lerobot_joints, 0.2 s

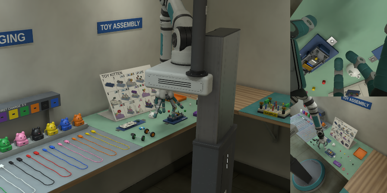R joints 50 53 125 3 2 -33, 295 -275 83, 0 0 -100, 94 -34 1, 58, tips 0 -67 147, 110 -36 132, 13 18 146, -13 18 147, -110 -35 132. Torso joints 871. Base. Camera -549 1533 811, 45 -84 -30, -88 -47 0
{"j1.pos": 49.6, "j2.pos": 53.3, "j3.pos": 124.7, "j4.pos": 2.9, "j5.pos": 1.6, "j6.pos": -32.6, "grip.pos": 37, "thumb_x.pos": 0.0, "thumb_y.pos": -67.4, "thumb_z.pos": 146.7, "index_x.pos": 109.6, "index_y.pos": -35.8, "index_z.pos": 132.0, "middle_x.pos": 12.9, "middle_y.pos": 17.6, "middle_z.pos": 146.2, "ring_x.pos": -13.2, "ring_y.pos": 18.3, "ring_z.pos": 146.5, "little_x.pos": -110.1, "little_y.pos": -35.3, "little_z.pos": 131.9, "t1.pos": 870.6, "forward.pos": 0.0, "left.pos": 0.0, "turn_left.pos": 0.0}

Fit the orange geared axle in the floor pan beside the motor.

{"j1.pos": 41.0, "j2.pos": 53.0, "j3.pos": 129.7, "j4.pos": -0.7, "j5.pos": -2.6, "j6.pos": -17.4, "grip.pos": 37, "thumb_x.pos": 0.0, "thumb_y.pos": -67.6, "thumb_z.pos": 146.7, "index_x.pos": 110.1, "index_y.pos": -35.9, "index_z.pos": 132.4, "middle_x.pos": 12.7, "middle_y.pos": 17.1, "middle_z.pos": 146.2, "ring_x.pos": -13.2, "ring_y.pos": 18.4, "ring_z.pos": 146.5, "little_x.pos": -112.7, "little_y.pos": -36.0, "little_z.pos": 130.3, "t1.pos": 870.7, "forward.pos": 0.0, "left.pos": -0.1, "turn_left.pos": 0.0}
